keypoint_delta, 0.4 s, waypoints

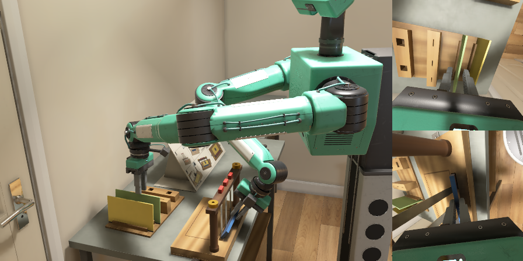R 110 735 1162, -52 83 21, 78 56 -28, 9. L -217 675 1246, -4 99 -10, -38 -11 -92, 24. Base. Camera 802, -1 35 94, 100 3 0

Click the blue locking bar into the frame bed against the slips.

R493505502498496501491492504 L500500500 B500500500
